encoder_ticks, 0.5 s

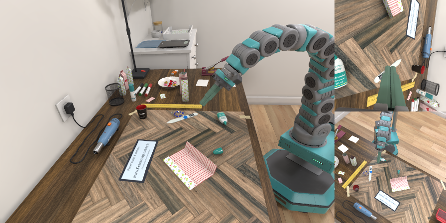R joints 25 4 -6 17 8 19 108, 663 -203 863, 62 -29 -73, 55 -50 67, 0. Torso joints 201. Camera 1152 317 1288, -44 -72 -54, -82 57 -9
2331,2097,1984,2237,2133,2265,3280,0,201

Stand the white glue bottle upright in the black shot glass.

2314,2134,2015,2169,2145,2399,3245,58,201
